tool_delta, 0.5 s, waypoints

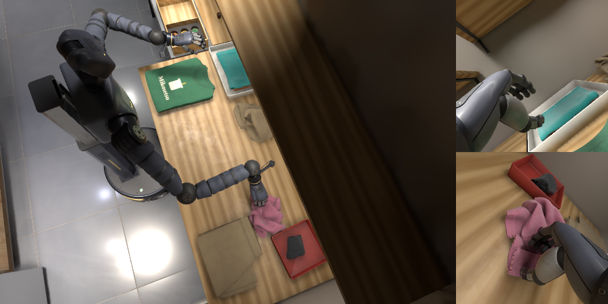R 256 1349 221, 1 100 -3, 45 -4 -89, 46, tips 15 16 124, 21 77 126, 4 77 125, -13 78 121, -27 79 109. L -65 1183 958, 71 71 1, -71 71 -2, 45, tips 15 -17 125, 21 -77 125, 4 -77 125, -13 -78 122, -28 -80 109. Base. Camera 2136, 7 95 32, 100 -7 0

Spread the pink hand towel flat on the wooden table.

R500500505500500500499t501502500i500500500m500499500r500497501l500498500 L500500500500500500501t500500500i500500500m500500500r500500500l500500500 B500500500
